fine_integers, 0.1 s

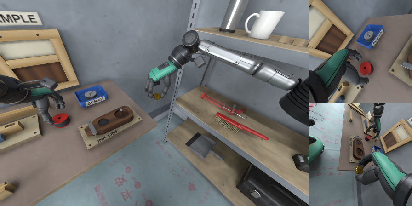R 574 -146 116, -1 1 -100, 2 100 1, 23, tips 15 27 124, 24 65 126, 6 65 126, -10 43 56, -22 42 51. L 593 240 62, 0 0 -100, -100 -1 0, 69, tips 15 -5 125, 24 -89 125, 6 -89 125, -10 -41 66, -21 -40 59. Base. Camera 215 -23 392, 73 -23 -64, -24 -97 7
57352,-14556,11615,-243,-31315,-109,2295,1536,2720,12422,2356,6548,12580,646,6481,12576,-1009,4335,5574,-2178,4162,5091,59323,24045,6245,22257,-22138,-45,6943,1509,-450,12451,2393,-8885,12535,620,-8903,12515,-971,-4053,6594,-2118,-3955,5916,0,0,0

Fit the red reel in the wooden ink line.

57338,-14553,11622,-240,-31314,-110,798,1660,4401,11928,2210,5526,12308,623,5747,12330,-1021,4364,5548,-2137,4161,5094,59435,24076,5758,22260,-22135,-46,6945,1517,-460,12454,2397,-8878,12538,625,-8910,12510,-974,-4026,6516,-2181,-3969,5917,28,3,-1
